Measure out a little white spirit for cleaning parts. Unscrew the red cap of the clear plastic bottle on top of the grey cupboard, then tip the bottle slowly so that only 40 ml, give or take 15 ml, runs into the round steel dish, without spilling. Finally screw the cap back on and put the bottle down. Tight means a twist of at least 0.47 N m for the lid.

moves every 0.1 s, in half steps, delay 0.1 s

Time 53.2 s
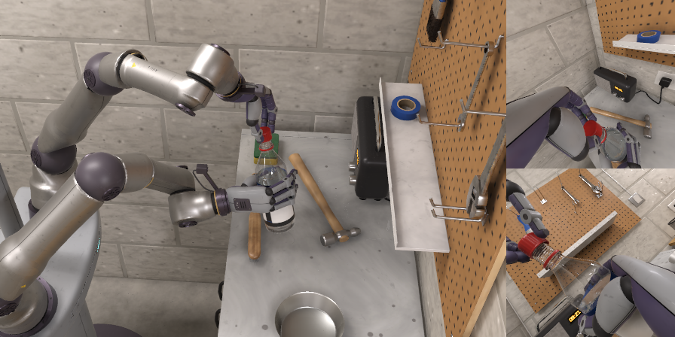C546 R520793527572503569567471431034t513517635i524571638m505563637r486572633 L507759528519595477460486410024t516467636i525426637m505425637r486429634

L500502498500500502500t507455476i498530488m500518492
Lt506461481i498526490m500515493
L500504498t506463483i498525491m500515494
Lt507458479i498528489m500516493
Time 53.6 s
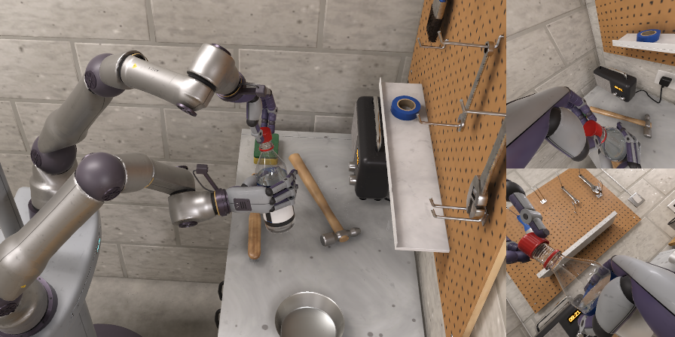C546 R520793527572503569567471431034t513517635i524571638m506563637r486572633 L507759528519595477460486410025t516467636i525426637m506425637r486429634

Lt508454475i497531487m500518492
Lt508451472i497532486m500519491
L500504498m500519492
hold
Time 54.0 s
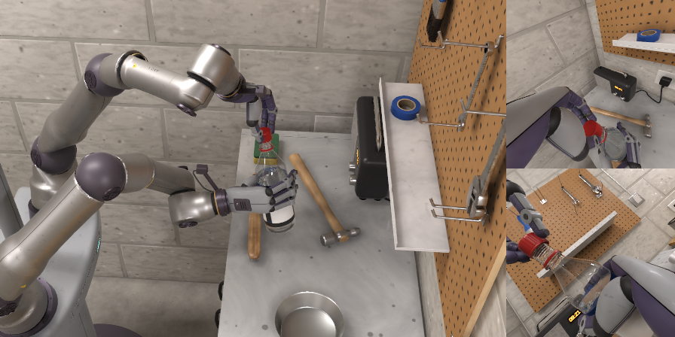C546 R520793527572503569567471431034t513517635i524571638m505563637r486572633 L507760528519596477460486410024t516466636i525426637m505425637r486429634

Lt508452473
hold
hold
hold
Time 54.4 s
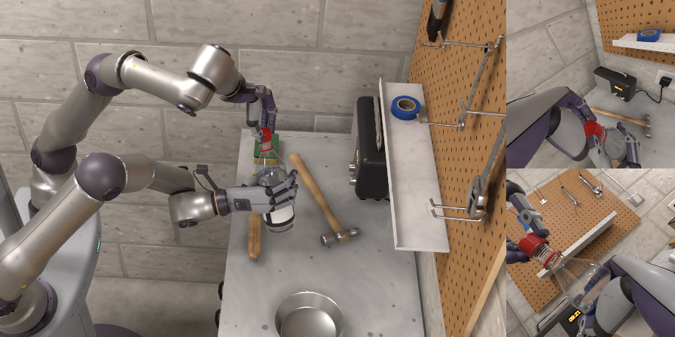C546 R520793527572503569567471431034t513517635i524571638m506563637r486572633 L507760528519596477460486410024t516466636i525426637m506425637r486429634

hold
hold
hold
hold
